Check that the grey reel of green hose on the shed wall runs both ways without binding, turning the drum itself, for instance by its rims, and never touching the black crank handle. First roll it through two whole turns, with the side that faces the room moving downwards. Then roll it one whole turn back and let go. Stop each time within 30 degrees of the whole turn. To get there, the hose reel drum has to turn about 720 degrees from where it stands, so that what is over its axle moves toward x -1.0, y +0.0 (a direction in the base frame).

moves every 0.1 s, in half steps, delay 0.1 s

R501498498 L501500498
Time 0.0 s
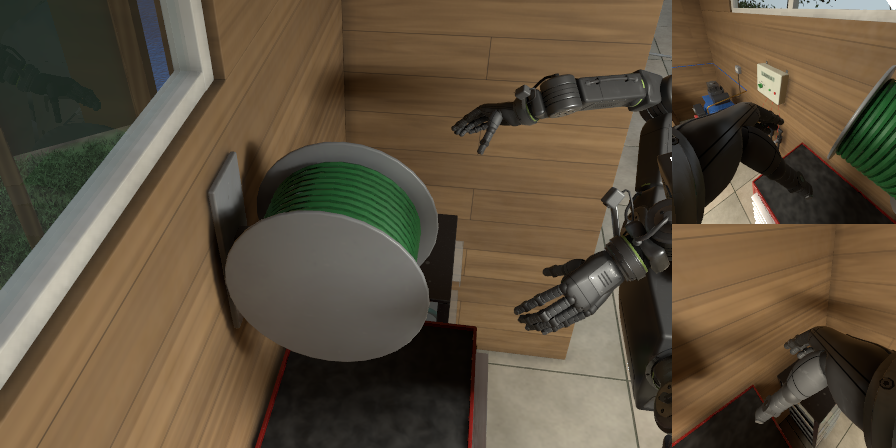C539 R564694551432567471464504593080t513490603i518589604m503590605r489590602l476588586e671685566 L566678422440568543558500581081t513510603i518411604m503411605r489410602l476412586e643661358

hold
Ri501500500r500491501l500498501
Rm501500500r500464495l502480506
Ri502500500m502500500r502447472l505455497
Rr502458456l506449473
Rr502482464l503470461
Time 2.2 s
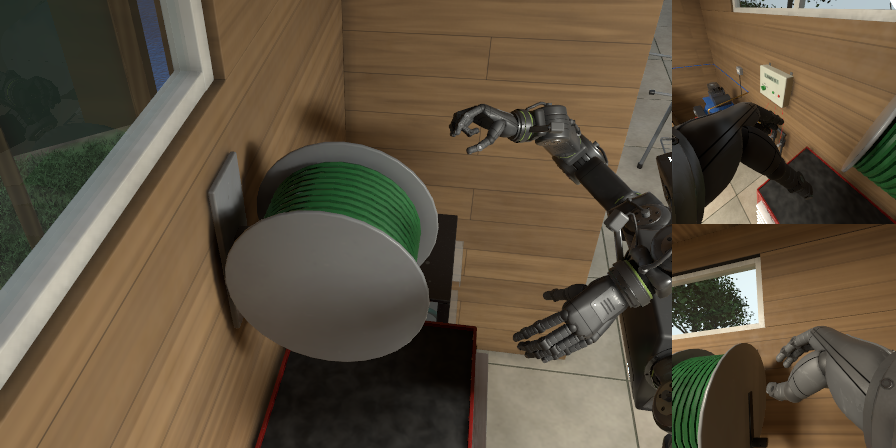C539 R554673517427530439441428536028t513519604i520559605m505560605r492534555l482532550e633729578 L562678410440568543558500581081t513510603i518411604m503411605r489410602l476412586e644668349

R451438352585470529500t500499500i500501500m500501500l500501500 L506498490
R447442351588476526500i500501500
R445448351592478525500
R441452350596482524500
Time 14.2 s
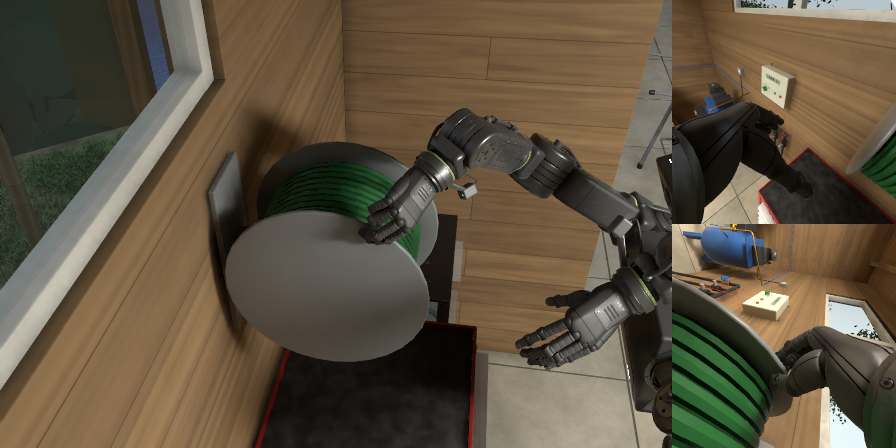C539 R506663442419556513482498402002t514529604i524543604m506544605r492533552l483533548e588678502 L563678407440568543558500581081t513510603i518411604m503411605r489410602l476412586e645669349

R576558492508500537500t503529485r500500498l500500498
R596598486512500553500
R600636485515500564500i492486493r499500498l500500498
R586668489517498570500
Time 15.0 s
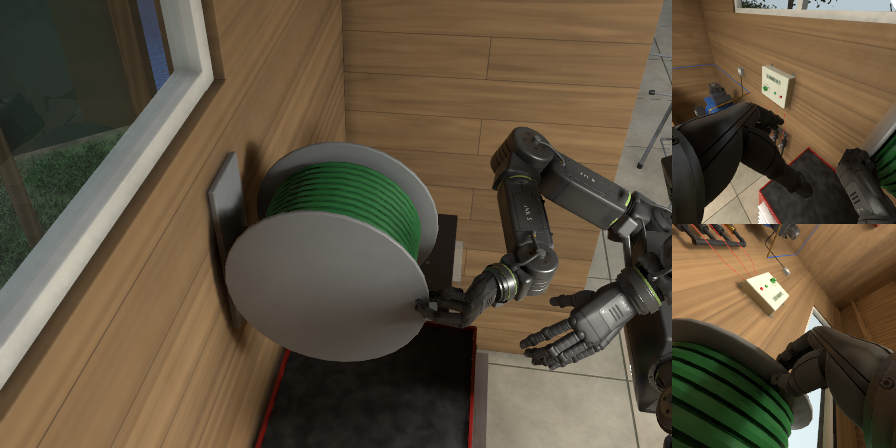C539 R527701438402489518482502402002t512530603i519544605m506544605r492534548l482533544e585690527 L564677407440567543558500581081t513510603i518411604m503411605r489410602l476412586e645669349

R425672520513498577500e457700495
R393656527515500579500t506528486r500501499l500501499e473684478 Le499500498
R372638533517502576500t504520492i499488495m498489494e486650456
R372604531518502568500t501506498i500497499m499496499r499500500l500499500e491612436
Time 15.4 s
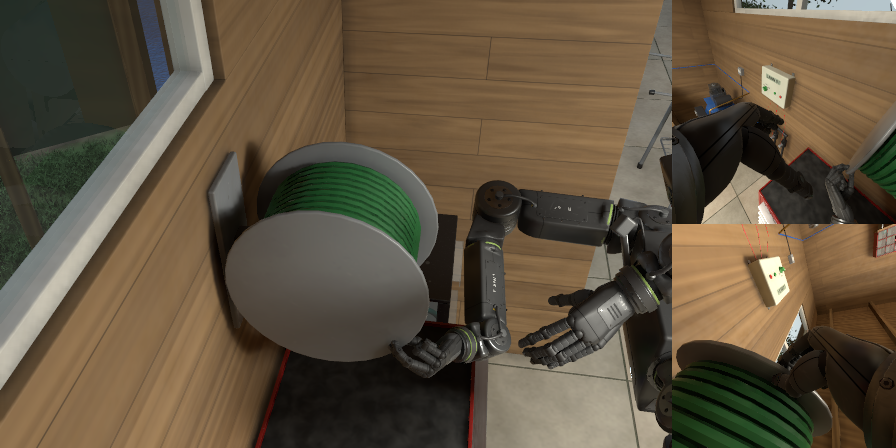C539 R515727440417446515482500402002t512530603i517544605m506544605r492535548l482534543e576721525 L564677407440567543558500581081t513510603i518411604m503411605r489410602l476412586e645669349

R388570528515500556500t500499500i500501500m501500500r500499501l500499501e495588427
R419542522511500541500t500499500m501501500e502564437
R452522515509500525500t500499500i500502500m500501500
R489506507504500507500t500498500i500502500m500501499
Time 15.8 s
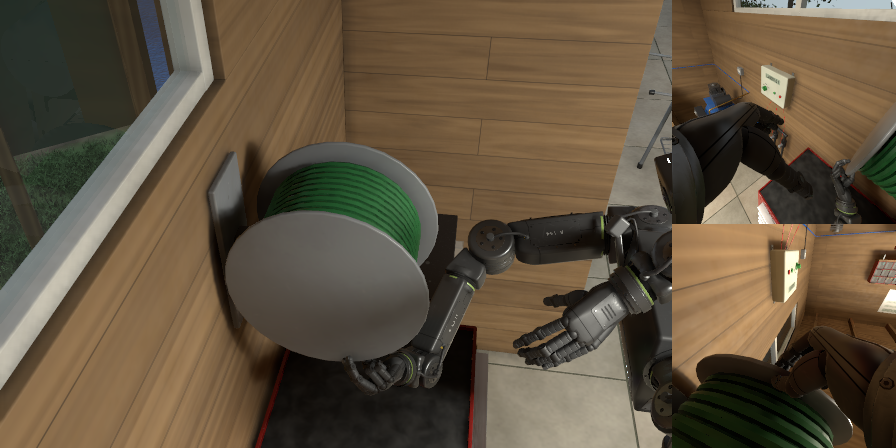C539 R496738444439422509482503402006t512528604i517547606m507547606r492534548l482534544e575737514 L562678407440568543558500581081t513510603i518411604m503411605r489410602l476412586e645669349

R521494501500500492500t500494500i500508500m500507499r500500501l501500501 L507498502
R556480493493500475500t501496500i501508499m500509499r500500502l501499503
R585462485490502461500i501506500m500506500r500501504
R615430479487500445500i502503500m499502500r500500503e511454578
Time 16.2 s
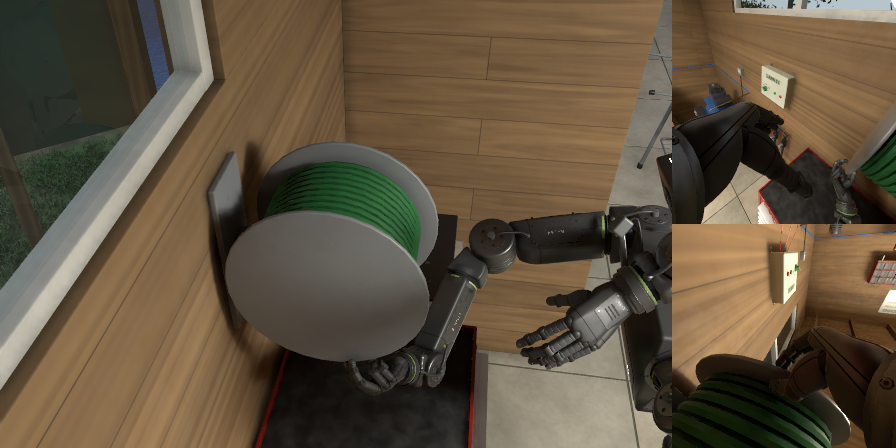C539 R500738444434426510482503402018t512523604i518554605m507554605r492534550l482533546e575738516 L563677407440568543558500581081t513510603i518411604m503411605r489410602l476412586e645669349

R630398475486500433500r500499503l500500501e508422566 L505498503
R630366475486498427500i501500500r500499502l500500501e505392542 Le499502502
R614348477485498423500r500500502l500500501e507366519 L506498500
R584332481487498423500l500500501e516340506
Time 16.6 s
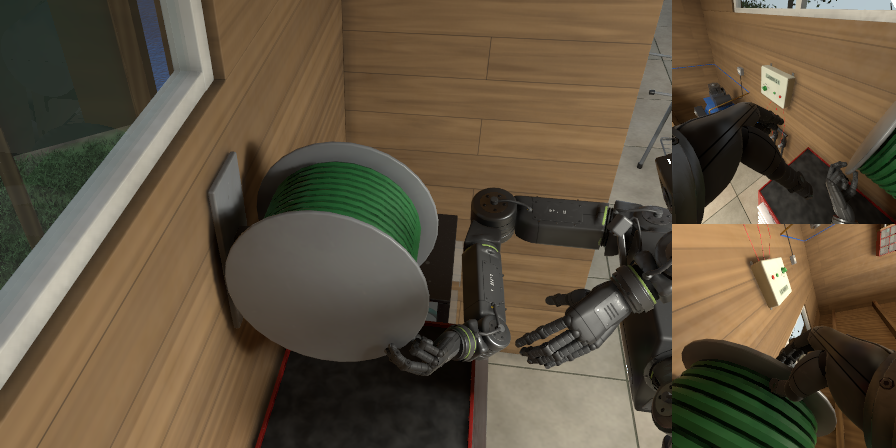C539 R519721440411458516482501402019t513523604i519555605m506555605r492533554l482533548e577727527 L563677408440568543558500581081t513510603i518411604m503411605r489410602l476412586e645670349

R553324488487498421500l500500501e532322495
R518318497485498421500r500500501l500500502
R489318505482500420500
R456322512480498420500
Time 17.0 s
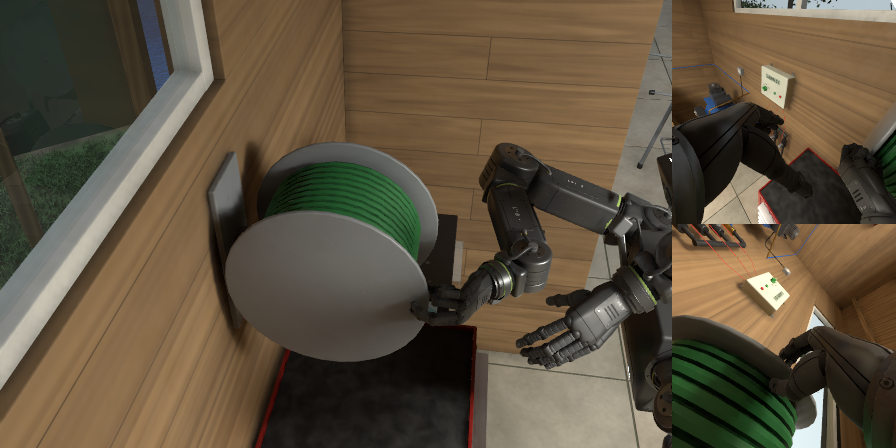C539 R525693438402502518482501402019t513523604i520555605m506555605r492533555l482532549e581699527 L563677407440568543558500581081t513510603i518411604m503411605r489410602l476412586e645669349

R432336516481498424500t500502500i500497500m500497500
R418366518482496434500t500503500i500496500m500496500
R419402516485496446500i500496500m500496500
R433442514490498461500t500503501i500495500m500496500e510470398
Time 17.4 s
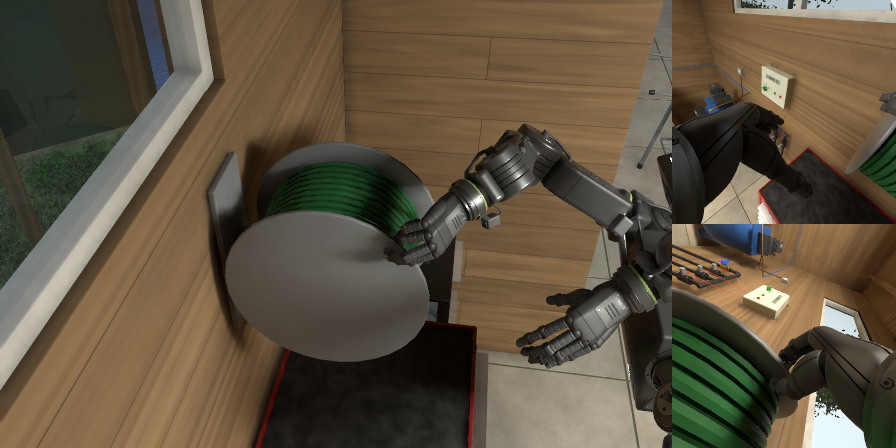C539 R514668441412544516482500402014t513525604i520552605m506552605r492533555l482533550e586682517 L563677408440568543558500581081t513510603i518411604m503411605r489410602l476412586e645669349

R454470513493500475500i500495500m500496500e511478420
R476486511t500503500i500495500m500496500
R496496507t500499500i500495500m500495500
R511504503501500504500t500499500i500495500m500495500
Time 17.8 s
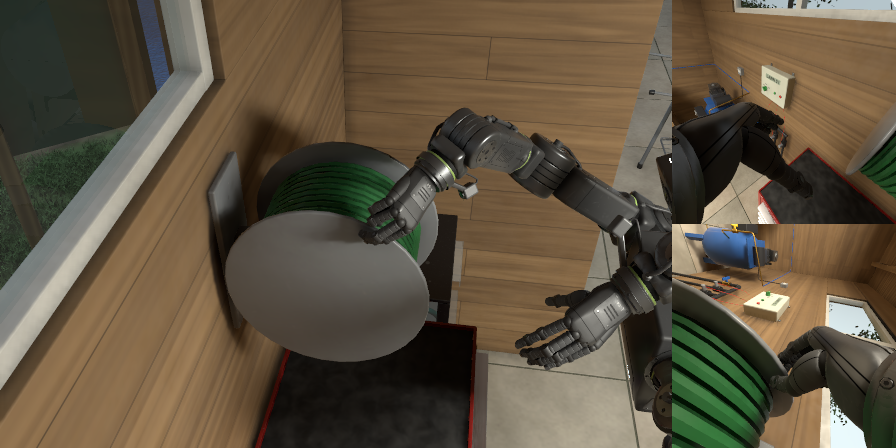C539 R506663442419558513483498402007t513527605i520546606m506547605r492533555l482533550e588678502 L563677407440568543558500581081t513510603i518411604m503411605r489410602l476412586e645669349

R527516499501500512500i500499500m500495500
R550534495505500526500t501514496i498493497m499495497r500501499l500500499
R573560493509502539500t503526490i497489494m499491494r500500498l501500498e499518604
R594598489512500553500t504532484i496485492m498487491r500500497
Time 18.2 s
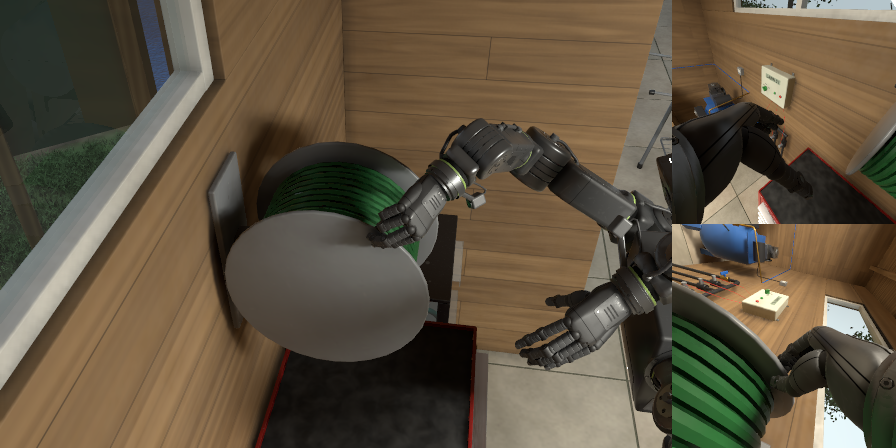C539 R510666441414549515482498402003t512528604i519544605m506544605r492534555l482533549e588679509 L562678407440568543558500581081t513510603i518411604m503411605r489410602l476412586e645669349

R600634485513500565500t505529485l501500498
R584666488516498572500t504529486i495483492m497485491r500500498l501500498
R558684493516496574500r500500498l500500498
R523690500514496575500r500500498l500500498
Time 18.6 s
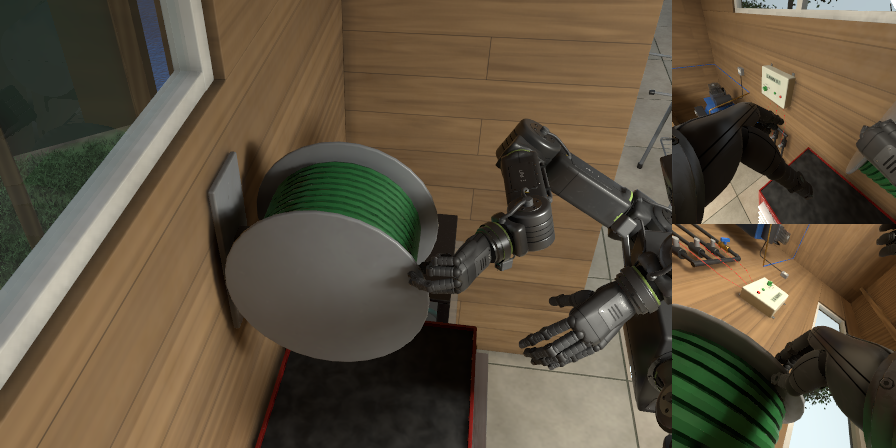C539 R525686438402511519481501402002t513530604i522544605m506544604r492534552l483533547e587685525 L564677407440567543558500581081t513510603i518411604m503411605r489410602l476412586e645669349

R489688507514498575500
R454682515515498577500t505529485i494483491m498487493r500500498l500501498e455664496
R425672520515500577500e469658486
R393656527517500578500e479640468 Le498502499
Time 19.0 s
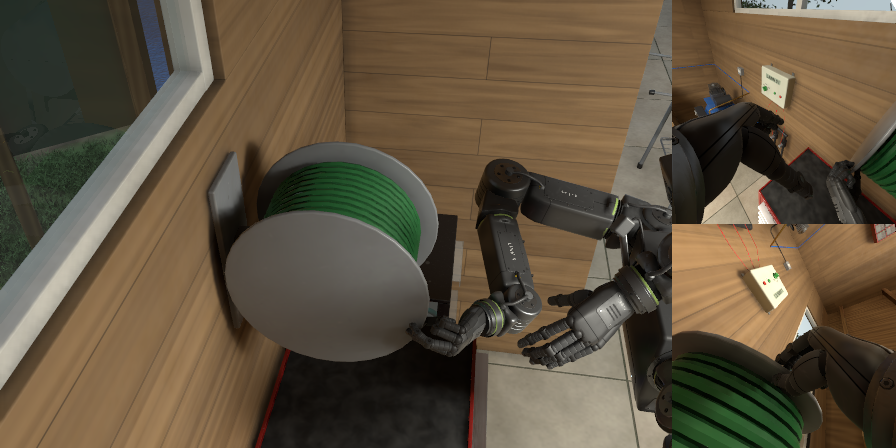C539 R523715439407466516483501402002t512530604i520544606m506544604r492533549l482533544e578709527 L563677407440567543558500581081t513510603i518411604m503411605r489410602l476412586e645669349

R374634530517500576500t504521491i497487494m499490495e486628450
R372602531516500568500t501506499i500496499m500497499
R388570528515500556500t500499500i501500500m499500500r500500501l500500501
R419542522513500540500t500499500i501501500m499501500e499564436
